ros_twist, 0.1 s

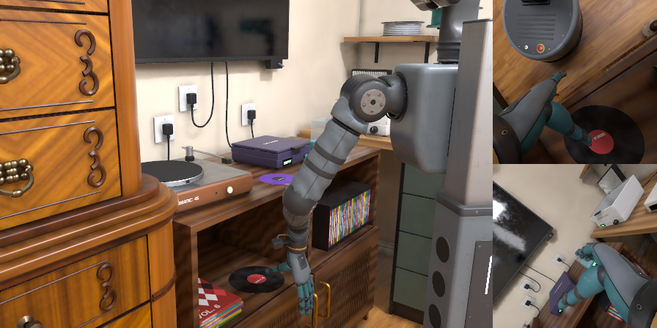R 512 -111 975, 19 98 -2, 98 -19 1, 96, tips 15 -12 123, 21 106 124, 4 106 125, -13 107 122, -28 104 102. L 334 309 447, 46 46 -76, 54 53 65, 96, tips 15 12 123, 27 -143 97, 4 -153 102, -18 -145 97, -38 -123 85. Camera -871 538 1140, 96 -10 -25, -10 -99 0

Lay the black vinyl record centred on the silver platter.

right_twist: {linear: {x: 0.000, y: 0.000, z: 0.000}, angular: {x: 0.00, y: 0.00, z: 0.00}}
right_gripper: {position: 0.096}
right_thumb: {thumb_x: 0.000, thumb_y: 0.000, thumb_z: 0.000}
right_index: {index_x: 0.000, index_y: 0.000, index_z: 0.000}
right_middle: {middle_x: 0.000, middle_y: 0.000, middle_z: 0.000}
right_ring: {ring_x: 0.000, ring_y: 0.000, ring_z: 0.000}
right_little: {little_x: 0.000, little_y: 0.000, little_z: 0.000}
left_twist: {linear: {x: 0.052, y: 0.045, z: -0.080}, angular: {x: 0.00, y: 0.00, z: 0.00}}
left_gripper: {position: 0.096}
left_thumb: {thumb_x: 0.000, thumb_y: 0.000, thumb_z: 0.000}
left_index: {index_x: 0.000, index_y: 0.000, index_z: 0.000}
left_middle: {middle_x: 0.000, middle_y: 0.000, middle_z: 0.000}
left_ring: {ring_x: 0.000, ring_y: 0.000, ring_z: 0.000}
left_little: {little_x: 0.000, little_y: 0.000, little_z: 0.000}
